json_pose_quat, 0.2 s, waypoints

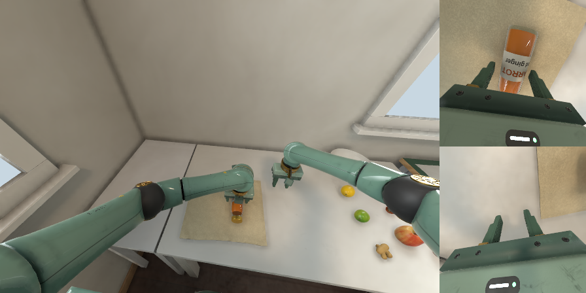R 559 -214 73, -1 0 -100, 0 100 0, 46. L 471 -20 47, 15 1 -99, 3 -100 0, 72. Base. Head 8 42. Camera 138 11 659, 74 10 -67, 14 -99 0
{"right": {"position": [0.559, -0.214, 0.073], "rotation": [0.004, -0.001, -1.000, 0.000], "gripper": 0.046}, "left": {"position": [0.471, -0.020, 0.047], "rotation": [0.002, -0.997, -0.017, -0.073], "gripper": 0.072}, "base": [0.000, 0.000, 0.000], "head": [0.138, 0.733]}

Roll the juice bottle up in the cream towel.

{"left": {"position": [0.462, -0.028, 0.073], "rotation": [0.002, -0.998, -0.017, -0.069], "gripper": 0.065}, "head": [0.140, 0.732]}
